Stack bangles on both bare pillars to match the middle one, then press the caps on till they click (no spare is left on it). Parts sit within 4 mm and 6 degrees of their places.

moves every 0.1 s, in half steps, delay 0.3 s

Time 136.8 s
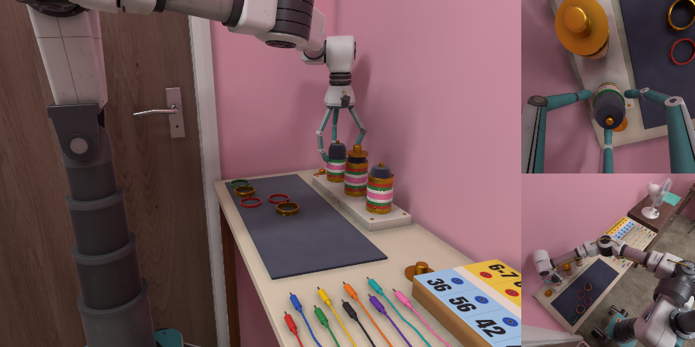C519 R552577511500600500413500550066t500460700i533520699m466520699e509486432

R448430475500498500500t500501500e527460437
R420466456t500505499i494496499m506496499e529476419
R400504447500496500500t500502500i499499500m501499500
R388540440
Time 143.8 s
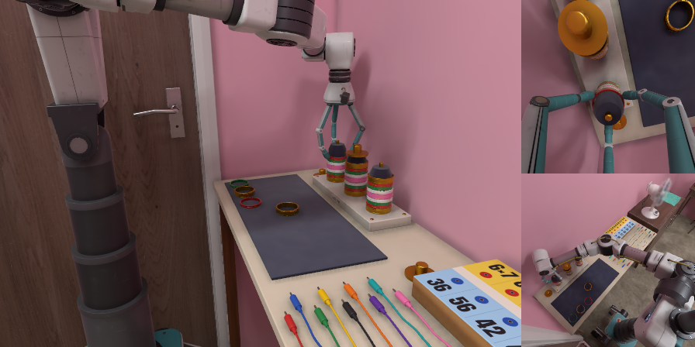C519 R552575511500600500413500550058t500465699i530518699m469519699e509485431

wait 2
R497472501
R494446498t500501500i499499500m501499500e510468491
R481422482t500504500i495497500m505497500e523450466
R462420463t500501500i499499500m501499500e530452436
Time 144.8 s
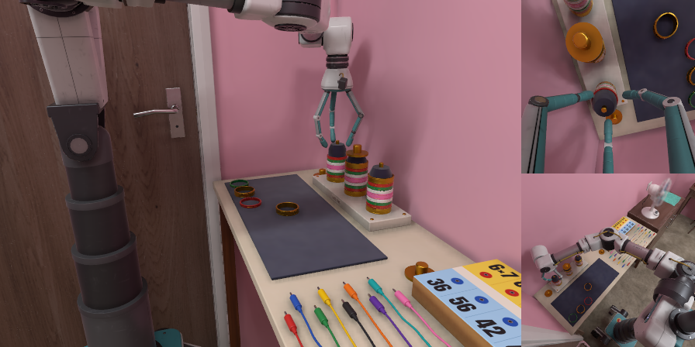C519 R549565508501600500413501550060t500463699i531518699m469518699e512479426

R412556408e506528400
R411558410e501526403
R411560410
R413562411
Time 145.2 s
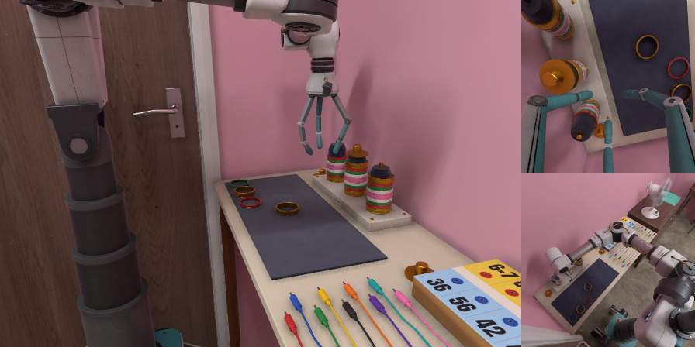C519 R537568494501600500413501550062t500463699i532519699m468519699e516480407

R415564412
R420568416
R437566434
R454560456
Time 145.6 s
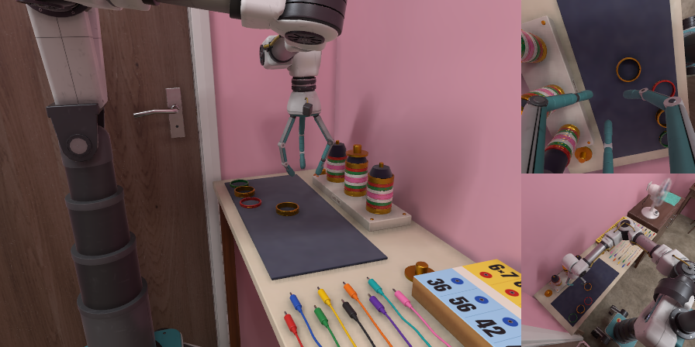C519 R521579478501600500413501550062t500463699i532519699m468519699e516486389

R475540476
hold
R494506498
hold
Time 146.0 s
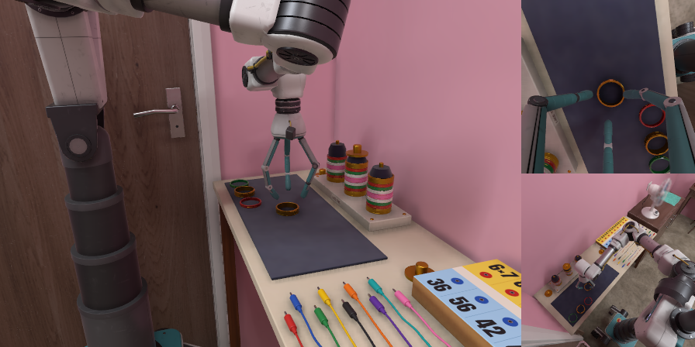C519 R514589469500600500413500550062t500463699i532519699m468519699e514491382

hold
hold
R496514499
R496528499
R496538499
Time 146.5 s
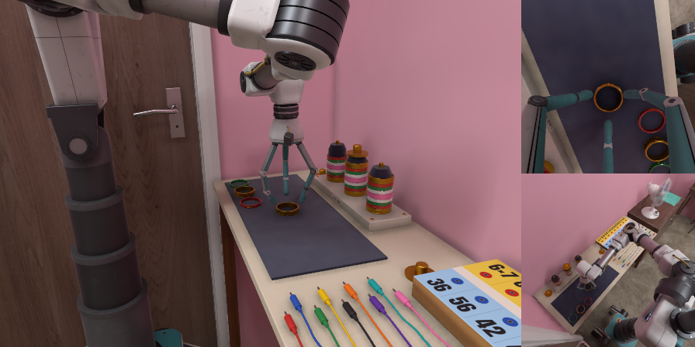C519 R513590468500600500413500550062t500463699i532519699m468519699e513492381

R498536499
R498526499
hold
hold
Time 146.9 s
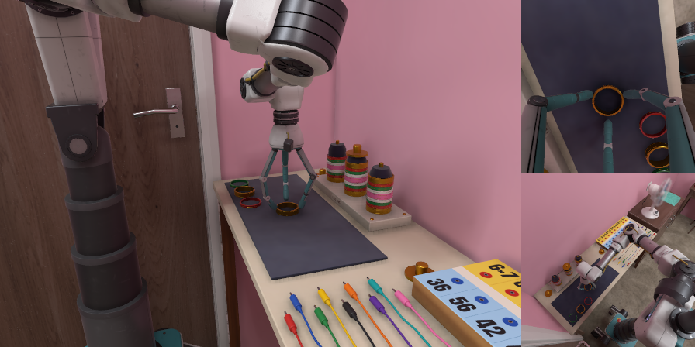C519 R513595468500600500413500550062t500463699i532519699m468519699e513494381

Rt500502500i498499500m502499500
Rt500504500i496498500m504498500
hold
Rt500504500i496498500m504498500
Rt500500501i499499500m501499500
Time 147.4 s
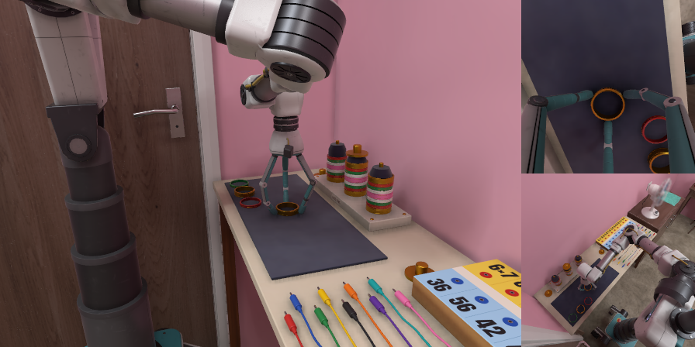C519 R513597468500600500413500550061t500463699i532519699m468519699e512496381

Rt500505500i493495499m507496499
Rt500510498i487492497m513492497
Rt500512497i484491496m516491496
Rm515491496
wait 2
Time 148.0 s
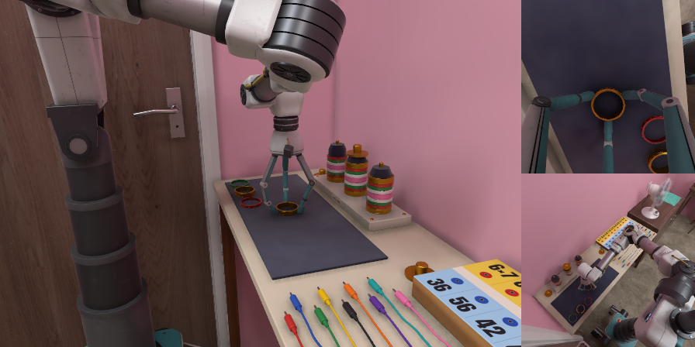C519 R513597468500600500413500550053t500467699i529517699m472516699e512496381

R504470508e508478503
R511440517
R531414539
R548404560
R567406580
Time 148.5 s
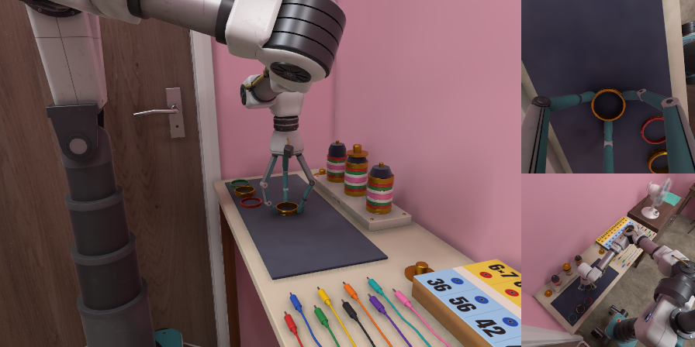C519 R513597468500600500413500550053t500468699i529517699m472517699e512496381

R579412593
R583418598498502499500
R585422601
R586422602e500460606
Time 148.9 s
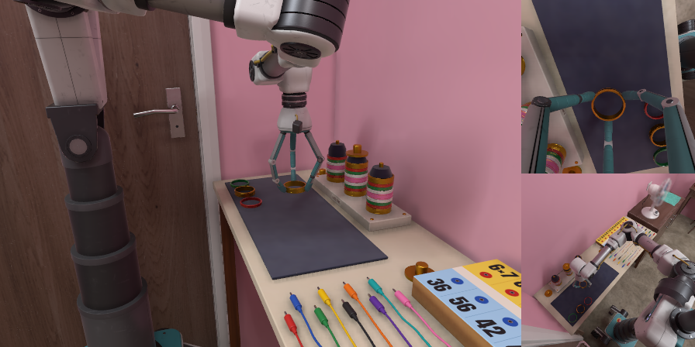C519 R520583476500600500413500550053t500468699i529517699m472517699e515488387

R586424602e494460611
R586426602e487462619
R583434598e478472624
R572456584e473484609
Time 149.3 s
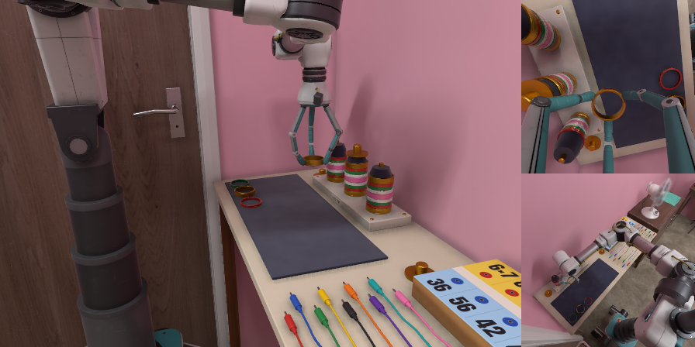C519 R534571491500600499414500551053t500468699i529517699m472517699e516482403

R555480565e473494592
R534496540
hold
hold
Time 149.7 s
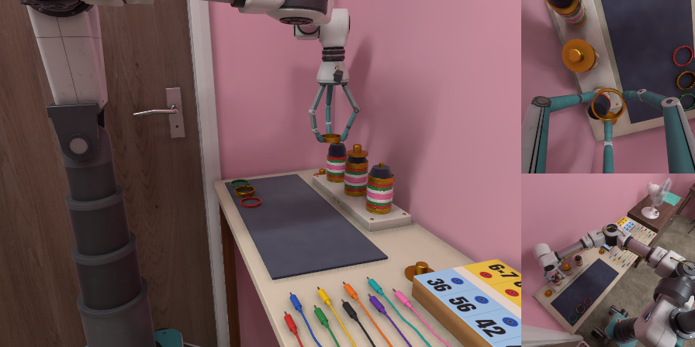C519 R547560507500600499414500551053t500468699i529517699m472517699e514476422

hold
hold
hold
R497516501
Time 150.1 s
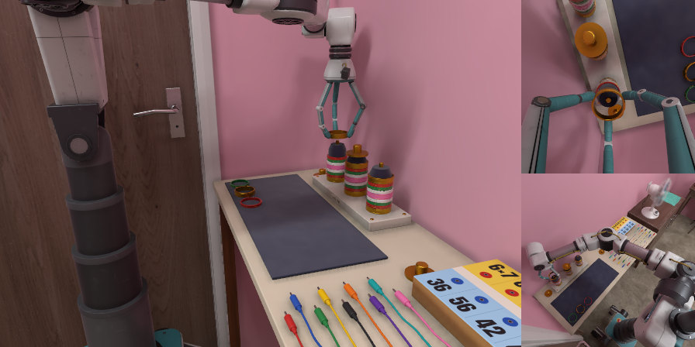C519 R552560512500600499414500551053t500468699i529517699m472517699e511476430

R496532501
R496550501
R496554501
R496554501
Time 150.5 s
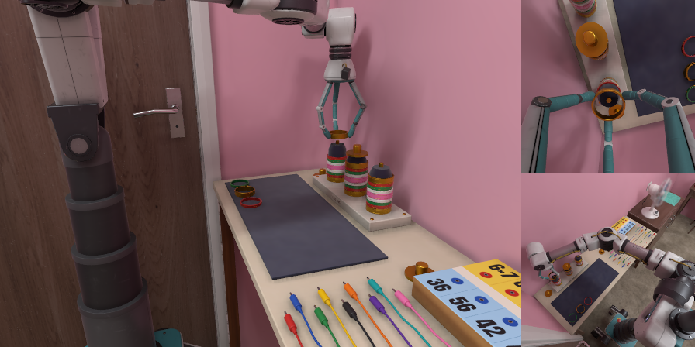C519 R552561512500600499414501551053t500468699i529517699m472517699e511476430

R497546501t500508498i488493497m511493497
R497532501t500503499i496498499m504498499
Rt500499500i501500500m499500500
Rt500499500i501501500m499501500
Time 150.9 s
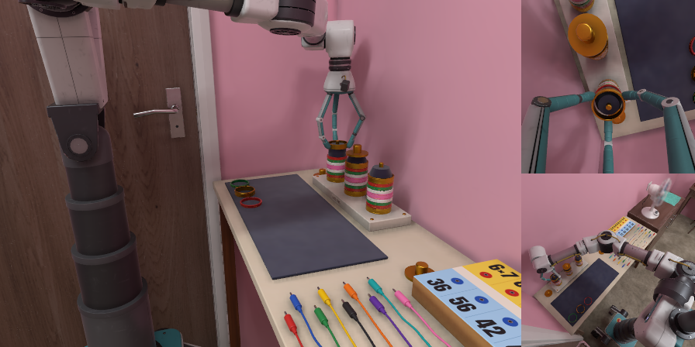C519 R552569511500600499414501551053t500468699i529517699m472517699e510481431

Rt500498500i501501500m499501500
Rt500498500i502501500m498501500
Rt500496500i503502500m497502500
Ri503501500m497502500
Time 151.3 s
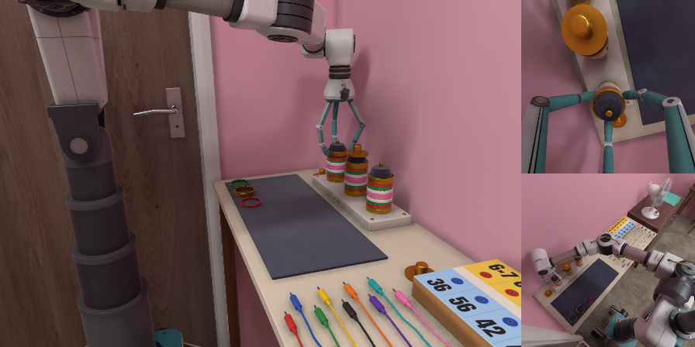C519 R552573512500600499414501551056t500466699i530518699m470518699e510484431

Rm497501500
hold
Rt500499500
hold
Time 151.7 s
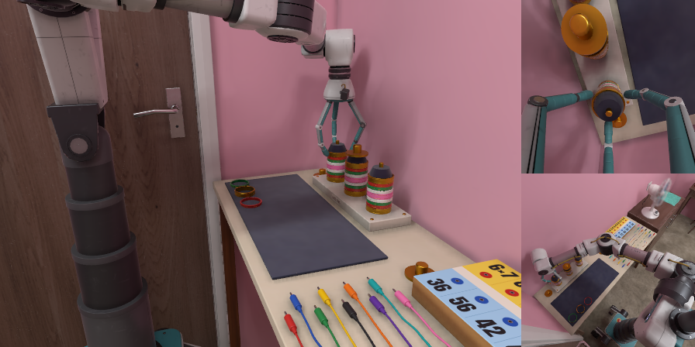C519 R552573512500600499414501551064t500462699i533520699m467520699e510484431

Rt500499501
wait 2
R497472501
R497446501
R497426501
R496426501e507458492
R498446499
hold
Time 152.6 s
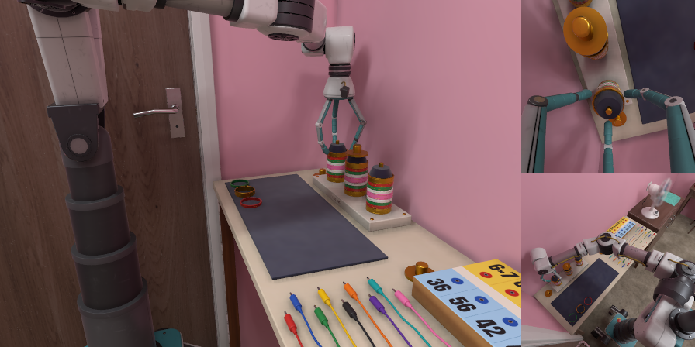C519 R552570512500600499414501551065t500461700i534519699m466520699e510482431

hold
hold
hold
hold
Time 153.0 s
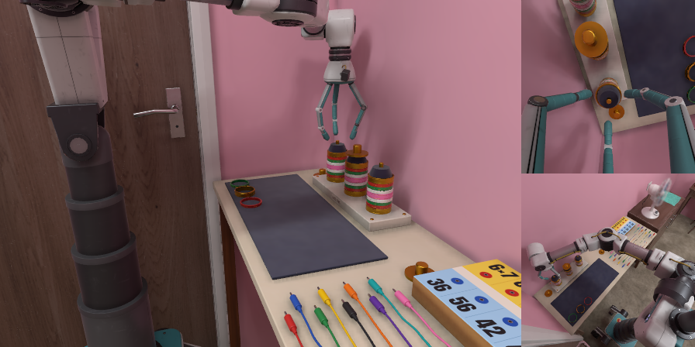C519 R552561511501600499414501551065t500461700i534519699m466520699e511477429

R497496501
Re500506500
hold
R496496501e503514499
Re505516498
Re505522498
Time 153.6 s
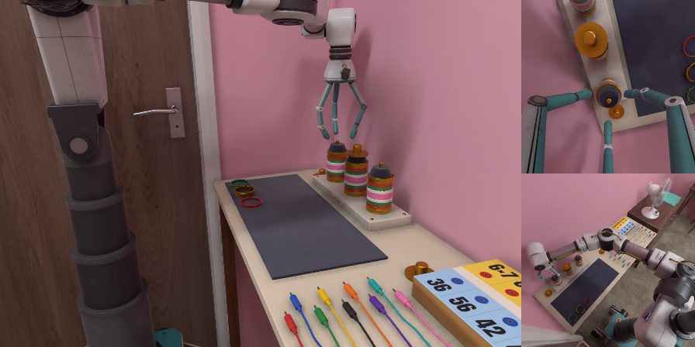C519 R552561512500600499414501551065t500461700i534519699m466520699e511476429

Re507524498
Re507524498
R497496501e510526497
Re510530497
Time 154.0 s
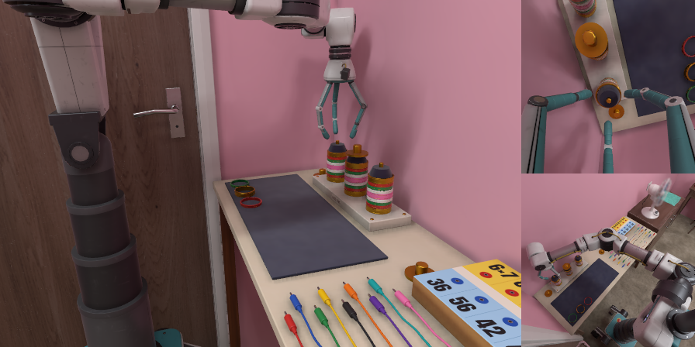C519 R552561511501600499414501551065t500461700i534519699m466520699e512479429

Re510530497
Re510532497
Re511530498
Re511532498
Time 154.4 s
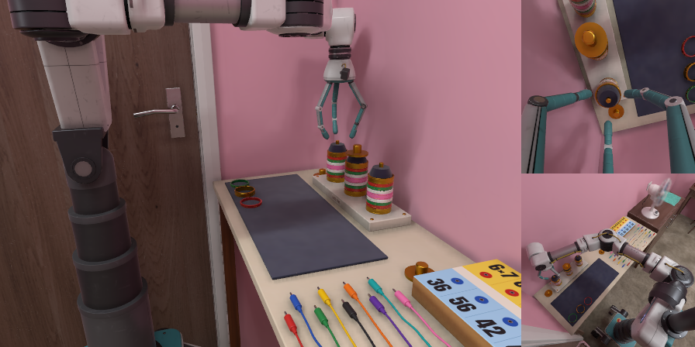C519 R552560512501600499414501551065t500461700i534519699m466520699e514483428

Re511530500
Re511528500
R497498501e509524499
R496500501e508522501
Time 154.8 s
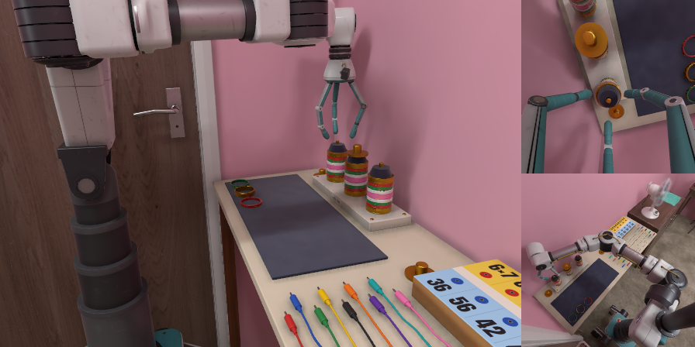C519 R552560511501600499414501551065t500461700i534519699m466520699e516487427

R497500501e506520500
hold
R497500501
hold
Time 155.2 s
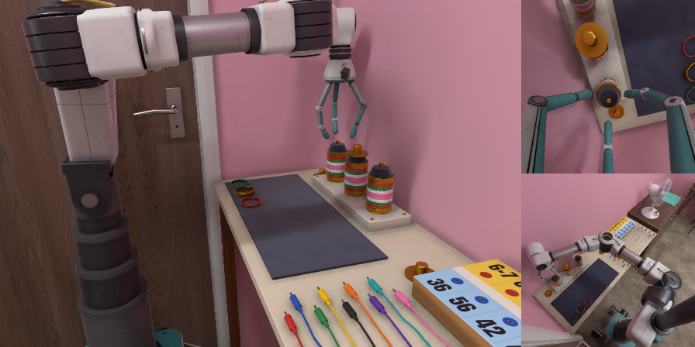C519 R552560511501600499414501551065t500461700i534519699m466520699e517491426

hold
R492502521502498501500t500502500i499499500m501499500
R486506544501498503500t500508500i494496500m506497500
R476524572t500512500i490494500m510494500
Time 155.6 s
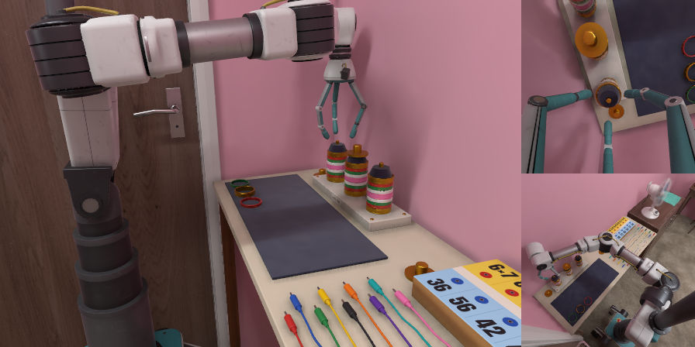C519 R552560512501600499414501551065t500461700i534519699m466520699e518492426

R471544592t500513500i490494500m510494500
R468568599t500506500i491495500m509495500
R470584593t500505500i496498500m504498500
R474600578t500502500i499500500m501500500
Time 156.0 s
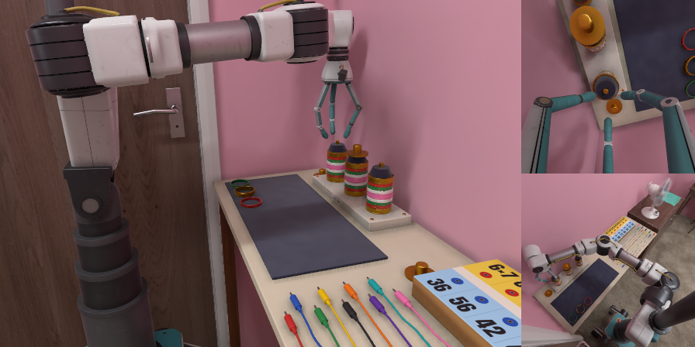C519 R550562518499600500413499550047t500471700i526515699m474515699e516493431

R481606559t500507498i495497498m505497498
R486598538t500501500i499499500m501499500e466552547
R491580520t500503499i497498499m503498499
R495550509t500497501i501501501m499501501
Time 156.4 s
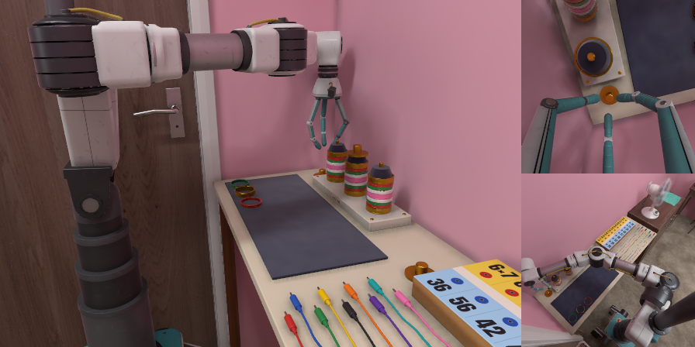C519 R546576533499600499413499550033t500478700i520512699m479512699e509501447

Ri501501501
R496508501
hold
hold
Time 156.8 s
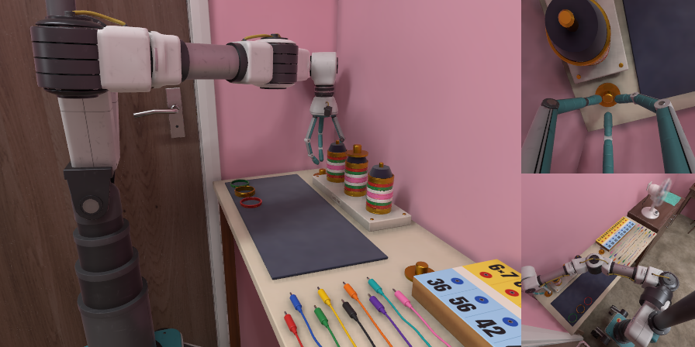C519 R545588536499600500413499550029t500479699i518510699m482511699e505508454

hold
hold
hold
R497498497
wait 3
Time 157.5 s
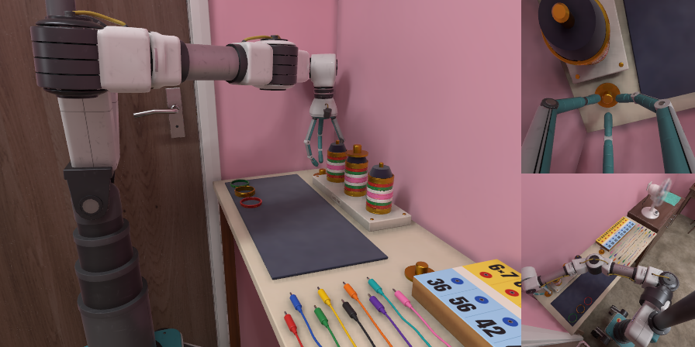C519 R545589536499600500413499550031t500478700i519511700m481511699e504508454

hold
R499516497501494498500
R501532498501488498500
R501546498
R501544498
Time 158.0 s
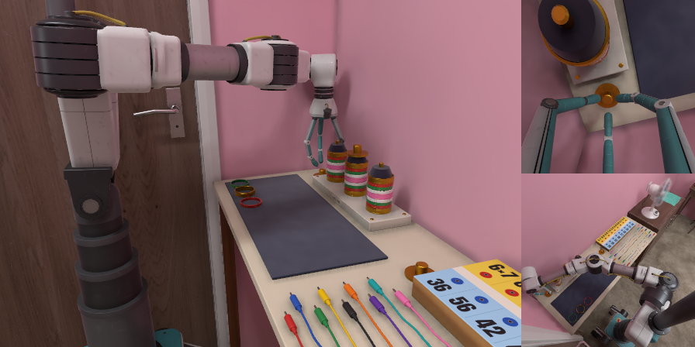C519 R545589536499600500413499550031t500478700i519511700m481511699e505509453

R496532499
R496516499
hold
Rt500503500i497498500m502499500
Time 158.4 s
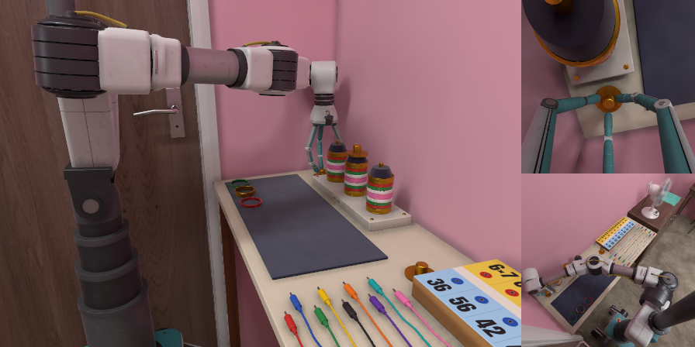C519 R545595536500600500411500546031t500478700i519511700m481511699e504512453

Rt500505500i496497500m504498500
Rt500506500i496497500
Rt500505500i495498500m503498500
Rt500504500i496498500m503498500
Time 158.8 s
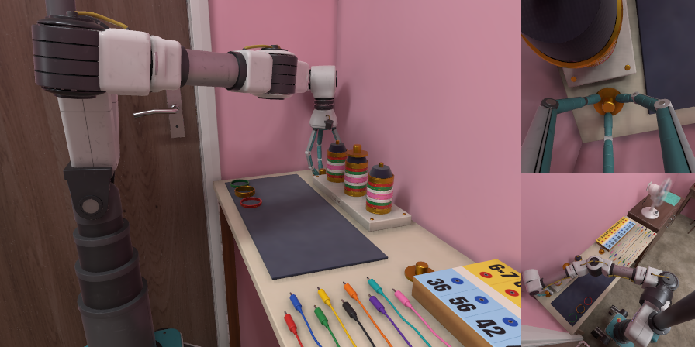C519 R545597536500600500411500545030t500479700i518511700m482511699e504513453

Rt500501500m503498501
Rt500504498i495497498m504498499
Rt500511496i487493495m511493495
Rt500517494i480489492m518489492
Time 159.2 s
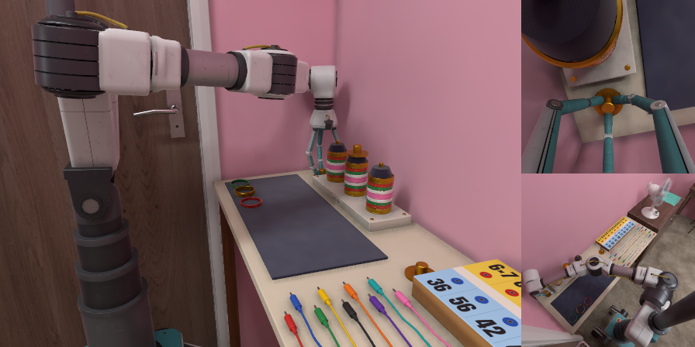C519 R545597536500600500411500545019t500485700i514508700m485509700e504513453

Rt500517494i479488491m520488491
hold
hold
R496470499
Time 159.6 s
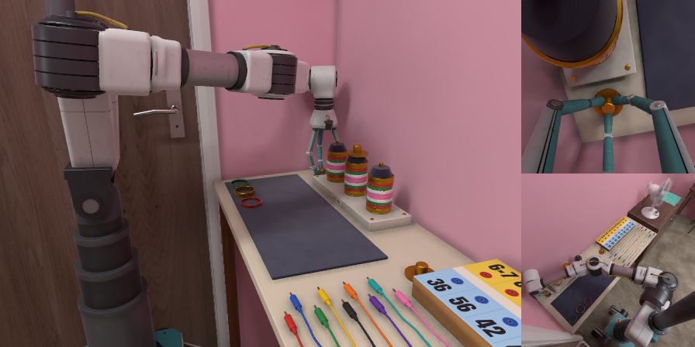C519 R545597536500600500411500545016t500487699i512508699m487508699e504513453

R497442497498502499500
R499404491e515446488
R502380484500504500500e521434478
R506368470e530428464
R509366457500504500500e530430451
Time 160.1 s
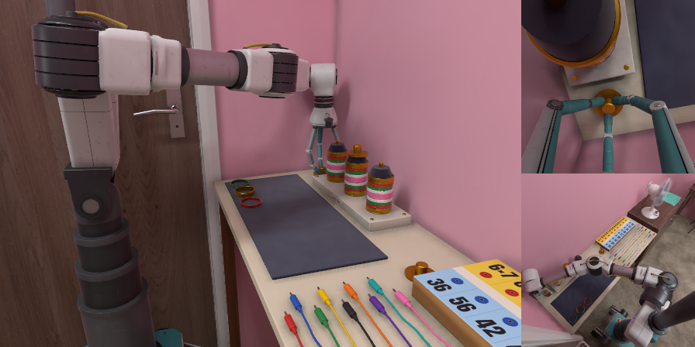C519 R545594536500600500411500545016t500487699i512507699m487508699e505512453

R514372439e535434438
R517380425e537440426
R520398409499504502500e538448412
R523418402
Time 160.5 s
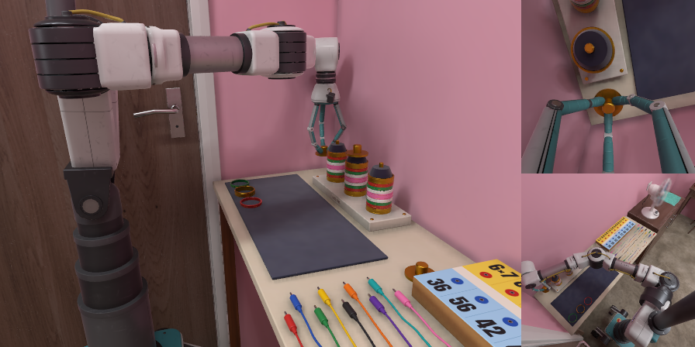C519 R546575532501600500412500547016t500487699i512507699m487508699e509501447

R520462416499504502500
R513500441
R505518470
R502516488t500515495m521489491
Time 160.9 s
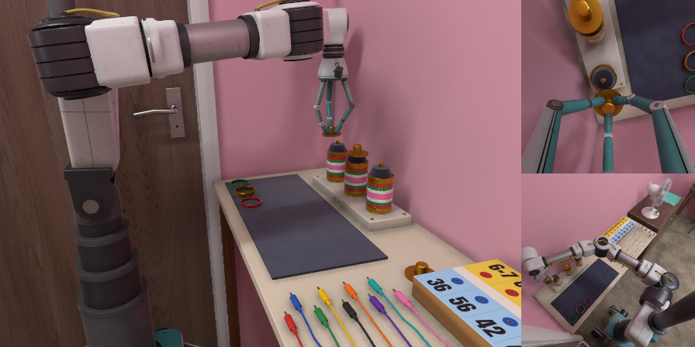C519 R550558519501600500413500549016t500487699i512507699m487508699e516492433

hold
hold
hold
hold
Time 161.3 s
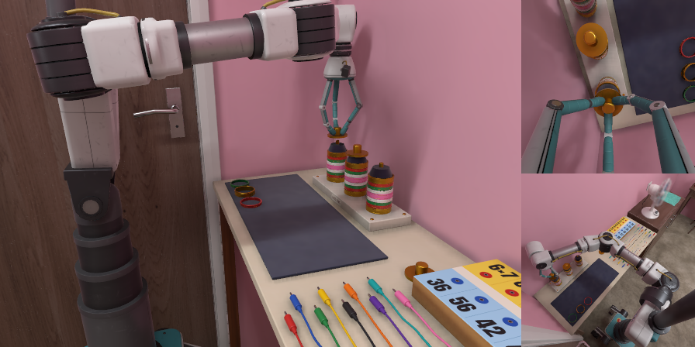C519 R552559512500600500413500550016t500487699i512507699m487508699e518492426

hold
R497498503
hold
R497498503
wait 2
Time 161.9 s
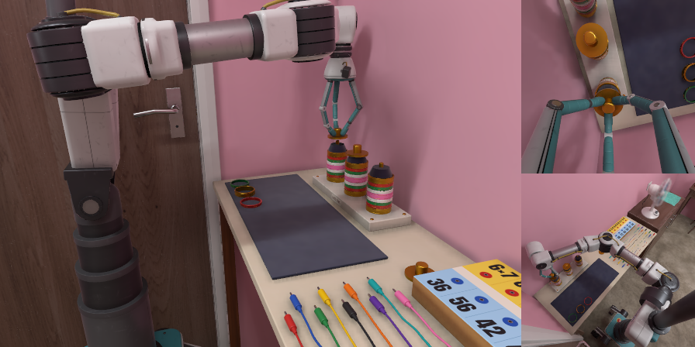C519 R552559512500600500413500550016t500487699i512507699m487508699e518493426

R496504499501502498500
R496510499
R497518497
R498522499
R498526499
R497528501
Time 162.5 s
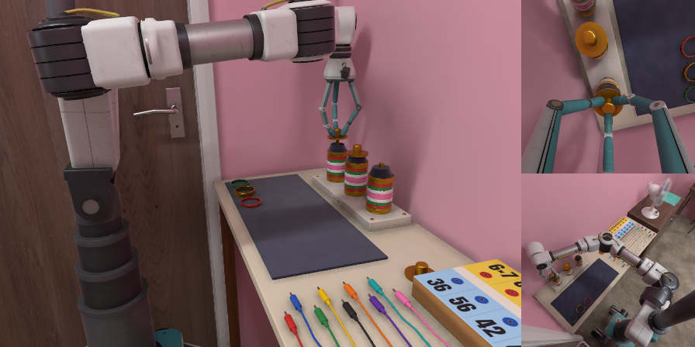C519 R552560512500600500413500550016t500487699i512507699m487508699e518493425

R497528501
R497528501
R497530501
Rt500516494m519488492
